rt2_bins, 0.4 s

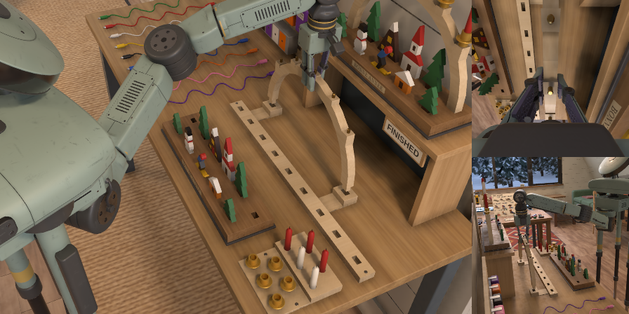R 837 -95 240, 0 0 -100, 93 -38 0, 20. Base. Camera -88 -684 1004, 53 49 -69, 68 -73 1

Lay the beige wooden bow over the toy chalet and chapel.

0 86 150 146 128 128 128 254 128 128 128
